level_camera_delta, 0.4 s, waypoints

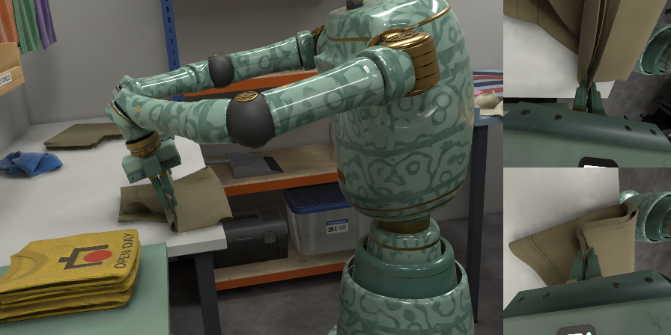R -251 397 1254, 25 97 4, 96 -26 14, 5. L -207 396 1038, 25 97 4, 96 -26 15, 5. Base. Camera 1243, -3 31 95, 100 8 0

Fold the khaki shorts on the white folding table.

R495526500502500489495 L496527500502500488499 B500500500
